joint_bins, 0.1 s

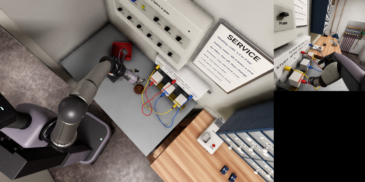R joints 156 12 10 107 103 67 -6, 523 -289 284, 58 -25 -77, -39 -92 0, 29, tips 12 11 105, 12 68 105, 6 37 62, -8 34 55. Torso joints 845. Base. Camera 232 -443 1154, 23 14 -96, 53 -85 1

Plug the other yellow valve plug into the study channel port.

123 127 125 126 118 120 136 72 128 128 128 128 127 128 128 128 128 128 128 128 128 128 128 128
